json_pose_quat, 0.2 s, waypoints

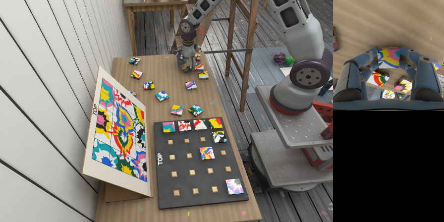R 711 -336 19, 1 -1 -100, 39 -92 1, 47, tips 19 -31 147, 18 32 147, -18 32 147, -18 -31 147. Camera 896 555 746, -5 -62 -78, -100 9 -1
{"arm": {"position": [0.711, -0.336, 0.019], "rotation": [0.004, 0.980, 0.201, 0.005], "gripper": 0.047, "thumb": [0.019, -0.031, 0.147], "index": [0.018, 0.032, 0.147], "middle": [-0.018, 0.032, 0.147], "ring": [-0.018, -0.031, 0.147]}}

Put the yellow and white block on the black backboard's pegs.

{"arm": {"position": [0.711, -0.333, 0.038], "gripper": 0.031, "thumb": [0.019, -0.022, 0.144], "index": [0.018, 0.017, 0.143], "middle": [-0.018, 0.018, 0.143], "ring": [-0.018, -0.018, 0.143]}}
